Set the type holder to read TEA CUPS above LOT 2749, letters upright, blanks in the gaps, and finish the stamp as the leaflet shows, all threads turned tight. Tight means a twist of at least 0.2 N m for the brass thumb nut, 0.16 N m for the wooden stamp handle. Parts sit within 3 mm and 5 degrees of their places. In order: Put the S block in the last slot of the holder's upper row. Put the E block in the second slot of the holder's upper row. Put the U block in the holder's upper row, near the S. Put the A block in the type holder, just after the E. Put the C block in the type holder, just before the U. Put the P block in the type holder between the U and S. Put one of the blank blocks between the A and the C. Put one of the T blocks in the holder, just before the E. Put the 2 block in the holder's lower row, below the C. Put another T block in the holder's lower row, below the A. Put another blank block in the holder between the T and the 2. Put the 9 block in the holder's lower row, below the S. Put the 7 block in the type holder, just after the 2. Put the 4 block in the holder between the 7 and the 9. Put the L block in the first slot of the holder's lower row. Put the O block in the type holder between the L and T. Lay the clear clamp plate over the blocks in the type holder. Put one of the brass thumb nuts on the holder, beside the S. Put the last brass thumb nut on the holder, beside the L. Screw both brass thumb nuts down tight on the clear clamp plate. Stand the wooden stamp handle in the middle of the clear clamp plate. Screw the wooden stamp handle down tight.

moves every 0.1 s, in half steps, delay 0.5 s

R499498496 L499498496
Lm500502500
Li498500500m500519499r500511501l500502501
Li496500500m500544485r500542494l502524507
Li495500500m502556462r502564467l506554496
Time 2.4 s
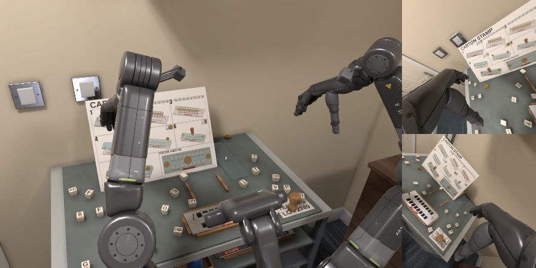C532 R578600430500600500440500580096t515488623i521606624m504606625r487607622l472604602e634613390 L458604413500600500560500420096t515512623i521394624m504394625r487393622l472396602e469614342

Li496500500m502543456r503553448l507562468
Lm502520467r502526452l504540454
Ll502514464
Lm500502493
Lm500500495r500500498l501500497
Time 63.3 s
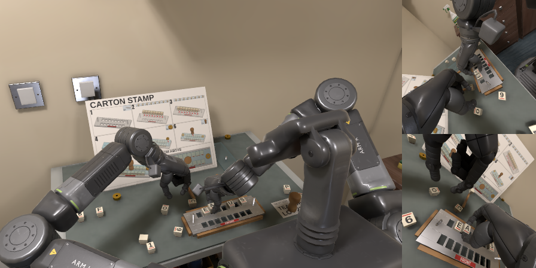C532 R512672423500600504464496593009t515529624i516562626m506545563r490542556l478541551e584585425 L485656418500600501410501457012t515473624i515433626m506457574r490459565l478461559e421628348

hold
hold
hold
hold
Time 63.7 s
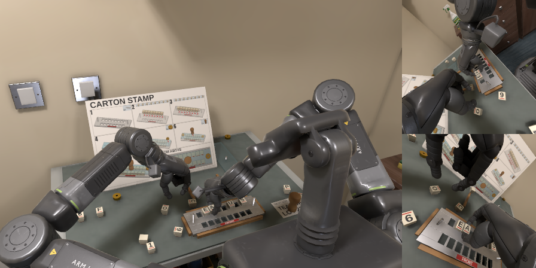C532 R512673423499600504464496593009t515529624i516562626m506545563r490542556l478541551e584585426 L485655418500600501410501457012t515473624i515433626m506457574r490459565l478461559e421628348

hold
Rt502510497i501490497 Lt500502500i500499500
Rt500504499i500496499 Lt500504500i500497500
Rt500499500i500501500
Rt500499500
Rt500498500i500502500
Rt500498500i500502500
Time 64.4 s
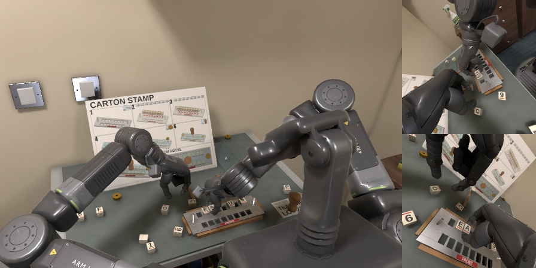C532 R512673423499600504464496593009t515529624i516562626m506545563r490542556l478541551e584585426 L485656418500600501410501457013t515473624i515433626m506457574r490459565l478461559e421628348

Rt500495500i500505500m500500501r500500501l500500501
Rm500500502r500500503
Rt500496500m500499507r500499503l501498505
Ri499500500m500498508r500498507l500499503
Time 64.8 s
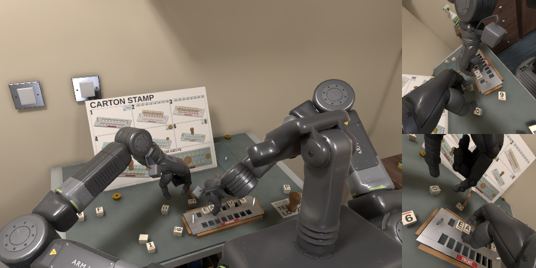C532 R512673423500600504464496593012t515528624i516564626m506545563r490542556l478541551e584585426 L485656418500600501410501457018t515477624i515430626m506456574r490459565l478461559e421628348

Rm500499508l501497504
Rl501498503
Rr500500502
R503488499i500500499m500501501r500500502l500500502
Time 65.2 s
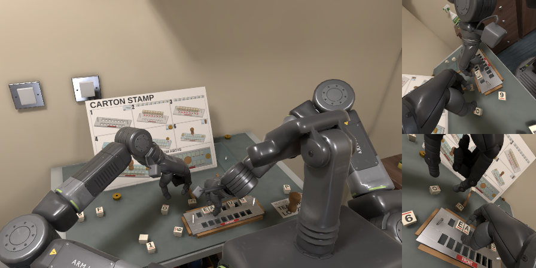C532 R512673423499600504464496593018t515524624i516569626m506544566r490542559l478541553e584585426 L485656418500600501410501457018t514477624i515430626m506456574r490459565l478461559e421628348

R503476499
R510456503500496500500t500502500m500500501
R522442511498488499500l500501501
R548442528497468501500 L510500507500504500500
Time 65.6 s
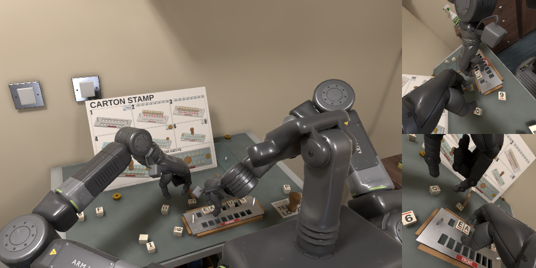C532 R512673423500600504464496593018t515523624i515569626m506543573r490540564l479538558e584585426 L485656418500600501410501457018t514477624i515430626m506456574r490459565l478461559e421628348

R575454543496448500500e661512508 L518506518501508498500
R591468551496438498500t500501500e676532500 L533516536501518498500
R591474551496438498500e667550491 L546524552502526496500
R576480544498446499500e632552485 L547530554502526496500
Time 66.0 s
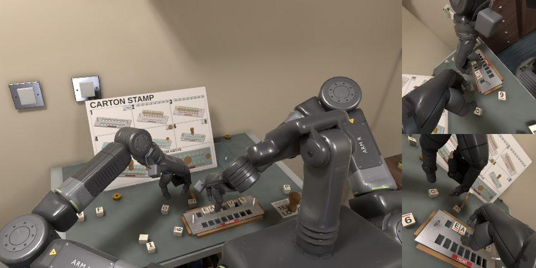C532 R514665424500600504461496592017t515524624i515568625m506543574r490540566l479538559e591582425 L485656418500600501410501457018t514477624i515430626m506456574r490459565l478461559e421628348

R560484536498456499500e595546484 L540536546502524496500
R541486525498468499500e559536489 L523534527502514496500
R525492512501480498500e532522494 L507526508
R512494503501490498500e513510497 L499514497
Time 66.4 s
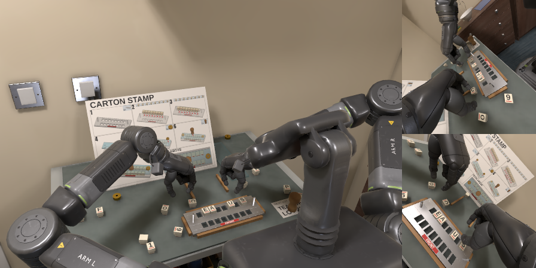C532 R531658434499600501427499568016t515525624i515569625m506543574r490540566l479539559e626588425 L492659425502600501405503468018t515477624i515430626m506456574r490459565l478461559e425630358

hold
hold
L501498498500502500500
hold
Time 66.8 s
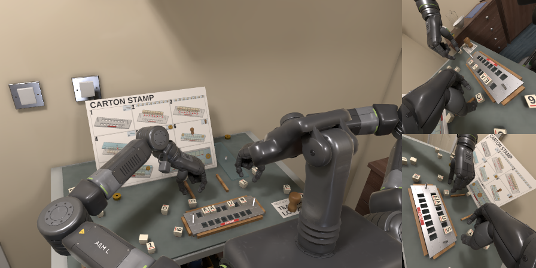C532 R541655440499600500413500549016t515525624i515569625m506543574r490540566l479539559e641596422 L497666432505600501402505479018t515477624i515430626m506456574r490459565l478461559e430634365

hold
hold
hold
L499498497
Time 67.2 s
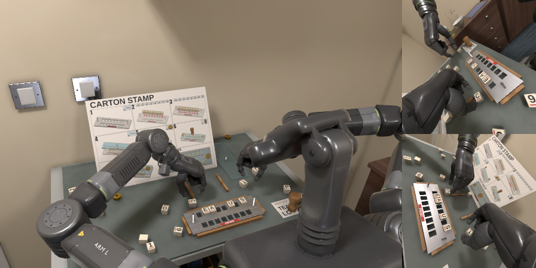C532 R541655440500600499412500547016t515525624i515569625m506543574r490540566l479539559e641596422 L497667432505600501402505479018t515477624i515430626m506456574r490459565l478461559e430635365

R499498497 L497498496
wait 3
L502506496
L501516494
L502528492
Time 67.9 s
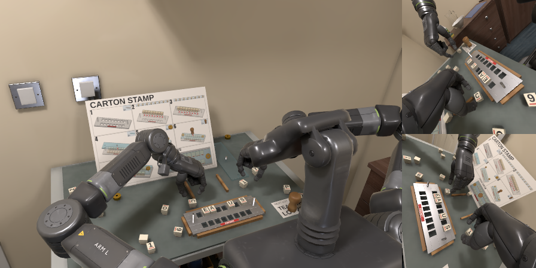C532 R541655440500600499412500547016t515525624i515569625m506543574r490540566l479539559e641596422 L497667432505600501402505479018t515477624i515430626m506456574r490459565l478461559e430635365

L501530494
L500526496
L499516497
L501506498
hold
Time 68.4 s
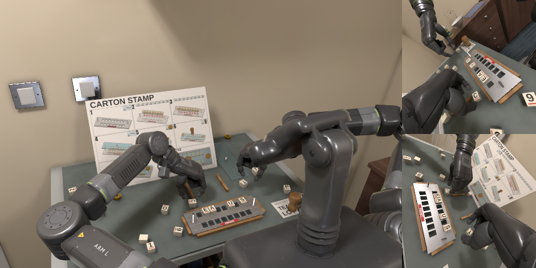C532 R541655440500600499412500547016t515525624i515569625m506543574r490540566l479539559e641596422 L497670431505600501402505480018t515477624i515430626m506456574r490459565l478461559e430637364

hold
Rt500498500i500502500 Lt500496500i500504500
Lt500494500i500506500
Ri500501500 Li500506500
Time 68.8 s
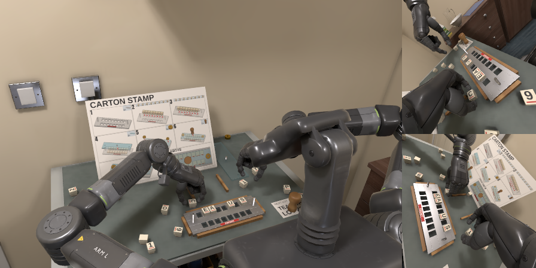C532 R541655440500600499412500547016t515525624i515569625m506543574r490540566l479539559e641596422 L497675431505600501402505479018t515477624i515430626m506456574r490459565l478461559e430639364

Lt500495500i500507500
Lt501496500i501507500
Lt501497499i501505498
Lt501493498i501508497m500500498r500500499l501499499
Lt501488496i502511495m500500497r500500497l501500497
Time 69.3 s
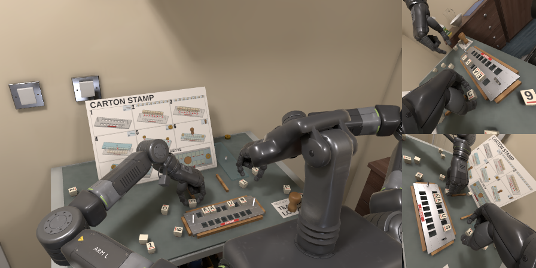C532 R541655440500600499412500547018t515524624i515570625m506543574r490540566l479539559e641596422 L497675431505600501402505479011t515472624i515435626m506457574r490459565l478461559e430639364

R501498498500498500500 Li502511497
R505500498500492500500 L499488497t501487497m500500497r500500497l501500497
R509500500500484500500 L501474498m500500497r500500497l501499497
R518500504502472501500 L505452498500492500500t501488497m500500497
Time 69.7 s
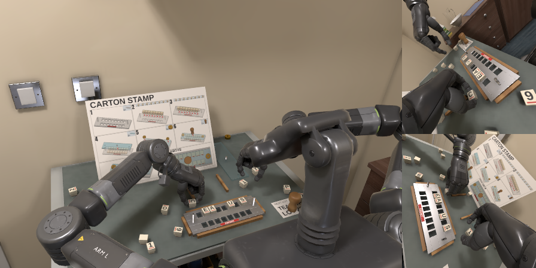C532 R541655440500600499412500547018t515523624i515570625m506543574r490540566l479539559e641596422 L497674431505600501402505479010t515472625i515437626m506456574r490459565l478461559e430639364

R526502506502456501500 L511440496500480500500t501489497i501512496m500500497r500500497l500500498e495462497
R537504507499442502500 L521448493500460500500m500500497r500499497l500500498
R542506510499432502500 L529466490500442500500
R543506512501426503500e513542506 L534480490500432500500m500500497r500499498l500499498
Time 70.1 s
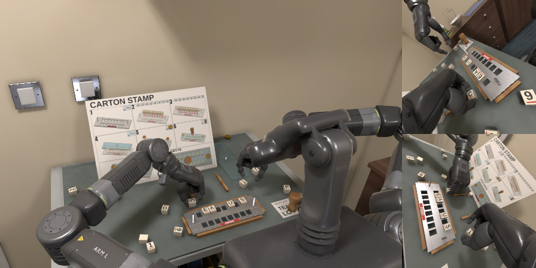C532 R542655440500600500409500542018t515523624i515570625m506543574r490540566l479539559e642598422 L497672431505600501402505479008t515470624i516437626m506456570r490459561l479461555e430638364

R541506511501424503500e499530511 L536488491500428500500
R542506510499424502500e489528517 L536494491501428498500i502511497m500500497r500499498
R544508510500424500500e479522521 L536496491501430498500
R543508512500424500500e471514523 L538498492500430500500m500499498l500499499
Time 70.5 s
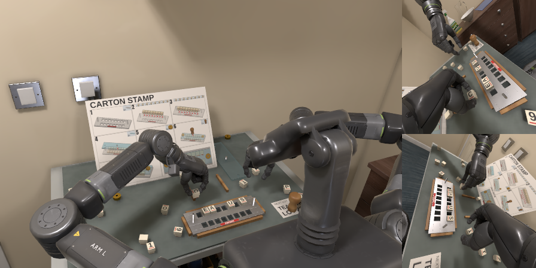C532 R549657442499600499400499504018t515523624i515570625m506543574r490540566l479539559e648608422 L501663430504600502411504454008t515471624i515438625m507456567r490459558l479460553e428630362

R543506512500424500500e465512525 L538500492500428500500
R541506511500424500500e460510527 L536500491501426498500
R542508510500424500500e459502524 L536502491501428498500
R542510510498426499500e461498521 L533504492500430500500
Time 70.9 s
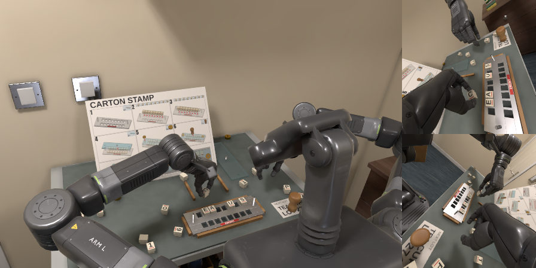C532 R558658445498600499413498451018t515523624i515570625m506543574r490540566l479539559e647614425 L508661428502600504446505416009t515471624i516438626m507456564r490458556l479459551e429622362

R540510509499428497500 L533510492500432500500
R533514510501440498500 L526522493500448500500
R525516508501452498500 L518532495500464500500
R513520502501472498500 L507532495499480502500
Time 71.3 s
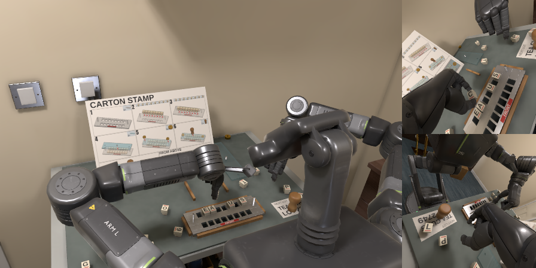C532 R568660447498600497451496413018t515523624i515570625m506543574r490540566l479539559e640616430 L516662427500600505495505400009t515471624i516438626m507455563r490458556l478459551e439616374

R503520499501490498500 L502524496
R499514497 L499514497
L499504497
R499498497501500498500
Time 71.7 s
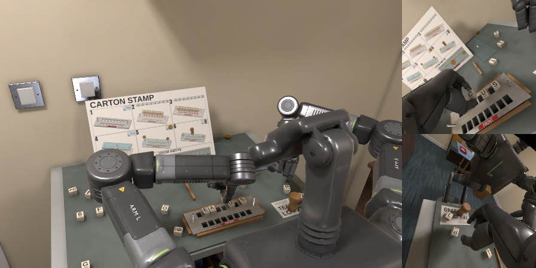C532 R575664450499600495495495400018t515523624i515570625m506543574r490540566l479539559e634617433 L522666426498600505534505406009t515471624i516438626m507455563r490458556l478459551e453615385

hold
R499498497
R501502498 L498498499498500499500
R502506496 L498500499497498501500
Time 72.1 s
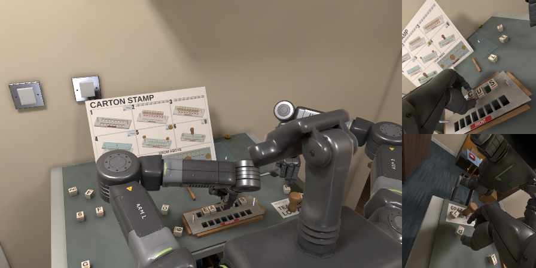C532 R576667450499600495499495400018t515523624i515570625m506543574r490540566l479539559e634618433 L522670426497600505537505407009t515471624i516438626m507455563r490458556l478459551e455617387

R502508496 L500500500497498501500
R502510496 L500500500497498501500
R502510496
R502508496
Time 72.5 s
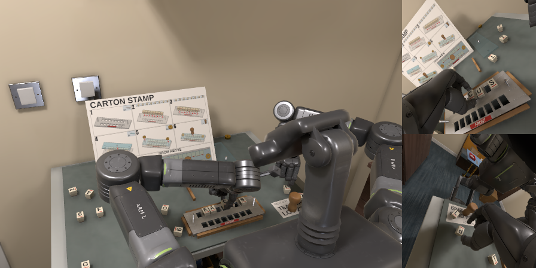C532 R576667450500600495499495400018t515523624i515570625m506543574r490540566l479539559e634619433 L522670426498600504536505407009t515471624i516438626m507455563r490458556l478459551e454617387

R501508498 L499500497
R501510498
R499510497 L499500497
R500508496e500500500 L499500497
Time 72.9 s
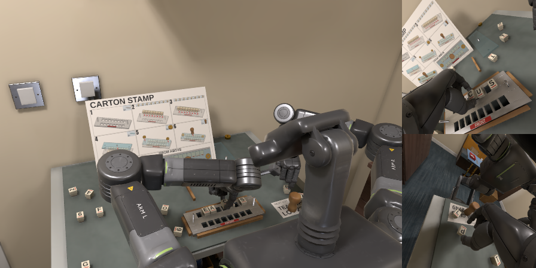C532 R577670450500600495499495400018t515523624i515570625m506543574r490540566l479539559e634620433 L522671426497600502538503407009t515471624i516438626m507455563r490458556l478459551e455617387

R499508497e501496498 L499502497
R499508497 L499502497
R499508497 L499502497
L498504499
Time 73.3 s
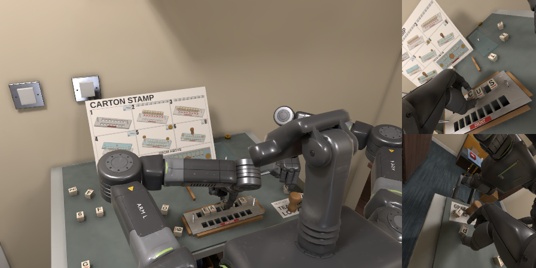C532 R577672450500600495499495400018t515523624i515570625m506543574r490540566l479539559e635621433 L522671426497600502538503407009t515471624i516438626m507455563r490458556l478459551e455617387

L498506499
L499506497
L499504497
L499502497
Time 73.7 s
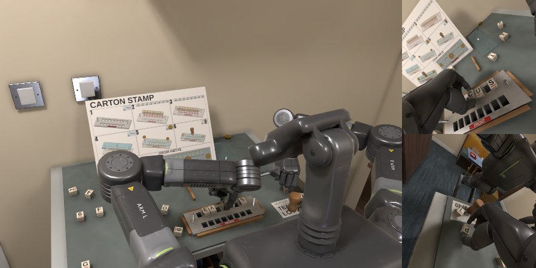C532 R577674450500600495499495400018t515523624i515570625m506543574r490540566l479539559e635621433 L522672426497600502538503407009t515471624i516438626m507455563r490458556l478459551e455617387

hold
hold
hold
Rt500501500 Lt501490497i501510497r499499500
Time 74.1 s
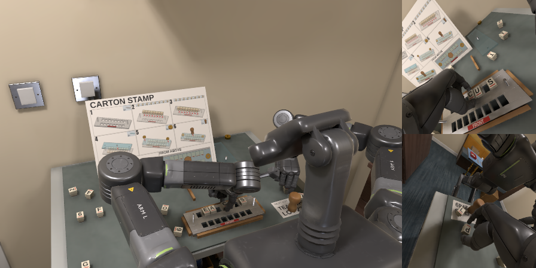C532 R577675450500600495499495400018t515523624i515570625m506543574r490540566l479539559e635621433 L522673426497600502538503407009t515471624i516438626m507455563r490458556l478459551e455618388

Rt500505500i500496500 Lt501495499i501505499r500499500
Lt500501500i500499500r500501500
R499498497t500505500i500496500 Lr500501500
Rt500504500i500496500 Lt500502500i500499500
Rt500504500i500496500 Lt500503500i500498500
Rt500504500i500496500 Lt500504500i500497500
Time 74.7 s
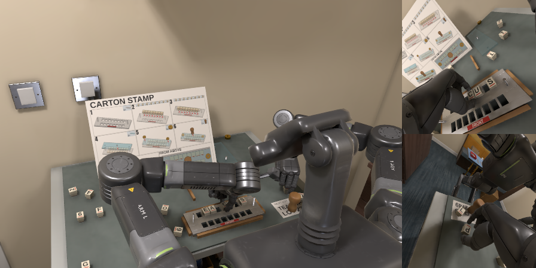C532 R577675450500600495499495400017t515524624i515569625m506543574r490540566l479539559e635621433 L522673426497600502538503407009t515471624i515437626m507455563r490457556l478459551e455618387

Rt500502499i500498499 Lt500505500
Rt500506498i501494498m500500498r500500498l500500499
Rt501511497i502490497m500500497r500500497l501500497 Lt500504500
Rt501511497
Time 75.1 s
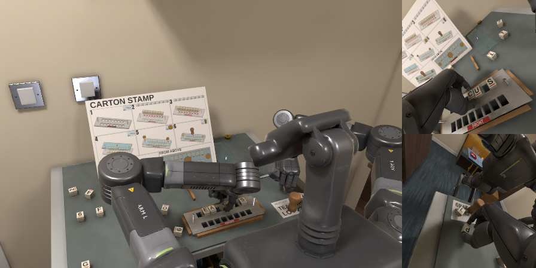C532 R577675450500600495499495400010t515529625i515565625m506543574r490540566l479539559e635621433 L522673426497600502538503407012t515472624i516435626m507455563r490458556l478459551e455618387

R499488497t501511497i501490497m500500497r500500497
R499476497m500500497r500500497l501500498
R492454494m500500497l500500498 L499490497
R482434491500496500500m500500497r500500497l500500498 L499478497
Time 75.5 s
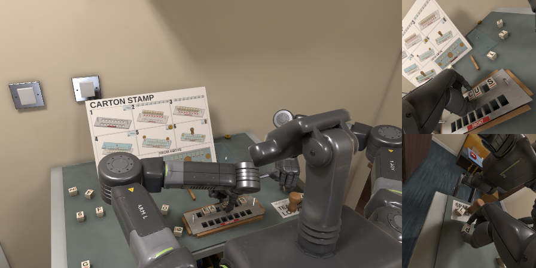C532 R577675450500600495499495400009t515530624i515564625m507543573r490540564l479539558e635621433 L522674426497600502538503407017t515476624i516433626m507455563r490458556l478459551e455618387

R449438477500488500500m500500497r500500497l500500498e458470513 L491458496500498500500t501498501i500499500m500501503r500500502l500501502
R408462459500478500500e427472522 L478440494500494500500t500497500m500501506r500501503l500501503
R383482447501472498500m500500497r500501498l500501498e402482528 L444442486498486499500t500497500r500501507l501502506
R378494444501470498500e390490524 L410452478499478497500m500500506r500501506l500500504e440464446
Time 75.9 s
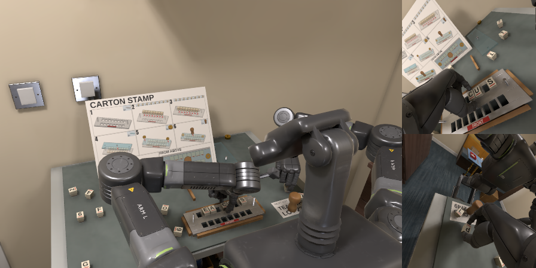C532 R577670449500600495499495400008t515531624i515564625m507544569r491540561l479539555e635619433 L522673426497600502538503407018t515477624i516432626m507455563r490458556l478459551e455618387

R380502445500470500500e385496517 L392466471499474497500m500500502l500500502e427464431
R383502447499472502500m500501498r499501499l500501499e382498509 L390472470499474497500m500500502r500501503l500500502e428476424
R408518457499478502500e403510503 L403480475499476497500m500500502r500500502e439496434
R438536472500484500500e430520501 L420482481499478497500r500500502e453504441
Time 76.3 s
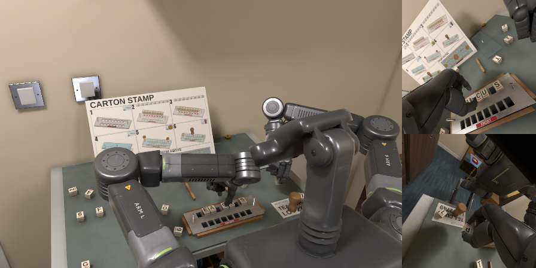C532 R560661442501600496513496401008t515531624i515564625m507544566r491540558l479539553e621614437 L517663425497600501542503409016t515475624i516432626m507456568r490459559l478460554e451613384

R468540484m500501499r500501499l500501499e462522501 L443486485500484500500m499500502l500500502
R490532493501496503500e486516502 L465490490500490500500m499500502r500500501
R503518499 L485494495
R504506500 Lm500500502l501501501
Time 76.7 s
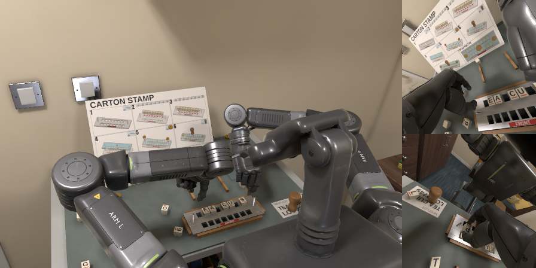C532 R536663432502600496533495406008t515531624i515564625m507544563r490541557l478541552e597614439 L494657420500600501558501419016t515475624i516431626m507456571r490460565l478460557e436608369

L503498499499500502500
hold
hold
L501498498
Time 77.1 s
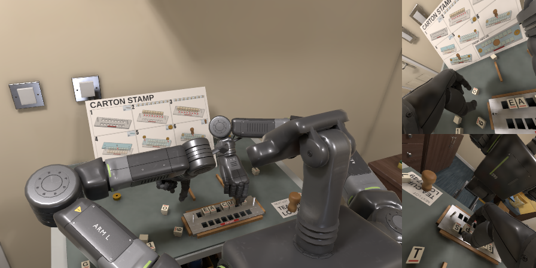C532 R532670430502600496537495407009t515531624i515564625m507545562r490542556l478542551e592617440 L485655418501600501565500424016t515475624i516431626m506457573r490460566l478460559e431609362

hold
R503498499
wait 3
R502498501
R502500501499500502500
R502502501
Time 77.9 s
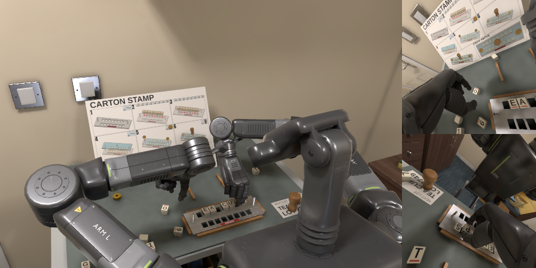C532 R532670430502600496537496407009t515531624i515564625m507545562r490542556l478542551e592617440 L485655418500600500565500424016t515475624i516431626m506457574r490460566l479461560e431609362

R503504499
R503504499
R501504498
R501504498
R501506498
R503506499
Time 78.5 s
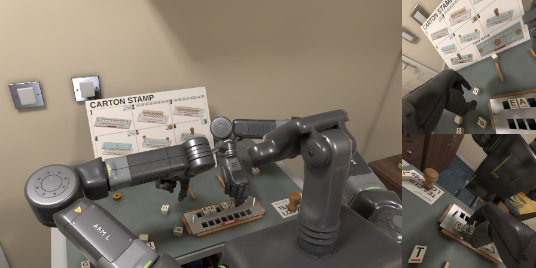C532 R532671431501600496537495407009t515531624i515564625m507545562r490542556l478542551e593618440 L485655418500600500565500424016t515475624i516431626m506457574r490460566l479461560e431609362

R503506499
R501504498
hold
hold
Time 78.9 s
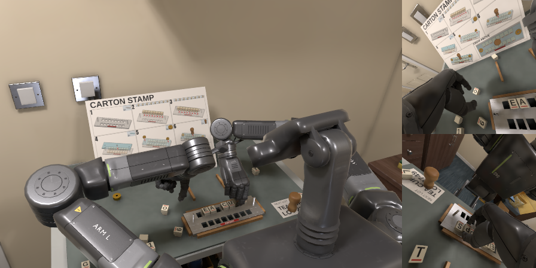C532 R532672431501600496537495407009t515531624i515564625m507545562r490542556l478542551e593619440 L485655418500600500565500424016t515475624i516431626m506457574r490460566l479461560e431609362

Rt500509498r500501500 Li499500499
Rt500504499i501496499
Rt500499500i500501500r500499500
Rt500499500i500501500r500499500
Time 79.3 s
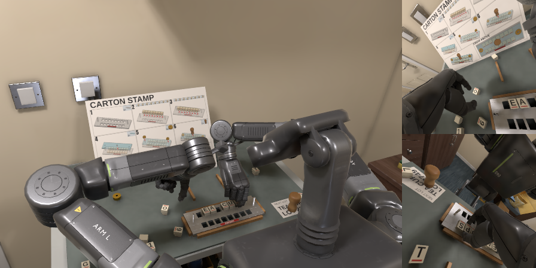C532 R532673431501600496537495407009t515531624i515564625m507545562r490542556l478542551e593619440 L485655418500600500565500424016t515475624i516431626m506457574r490460566l479461560e431609362

Rt500498500i500501500
Rt500497500i500501500
Ri500501500
hold
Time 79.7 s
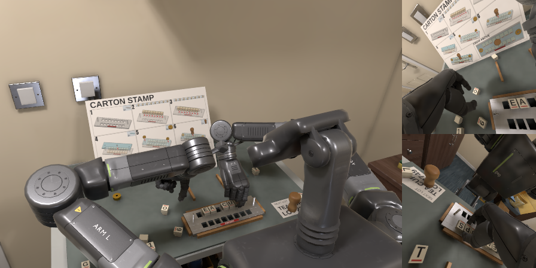C532 R532673431501600496537496407010t515531624i515565625m507545562r490542556l478542551e593619440 L485655418500600500565500424016t515475624i515432625m506456574r490460566l479461560e431609362

Rt500498500m500499505r500500503l500498504
Rm500498507r500499503l500499503
Ri500501500m500499508r500499507l501498506
R503490499t500499500m500498505l500500503
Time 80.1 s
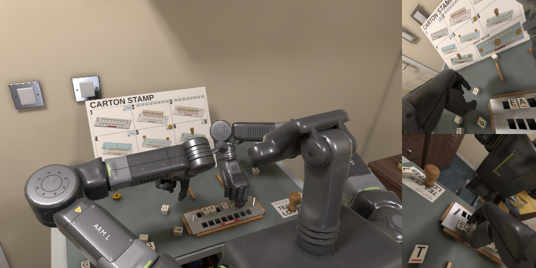C532 R532674431501600496537496407013t515528624i515567625m507545562r490542556l478542551e593619440 L485655418500600500565500424016t515475624i515431625m506456575r490460566l479461560e431609362

R503478499m500499504l500500503
R504462495502508501500m499500502r500500502l500500502
R508448493502520501500m499500502r500500502e524470496
R516448490500540500500m500501502r500500502e548472497
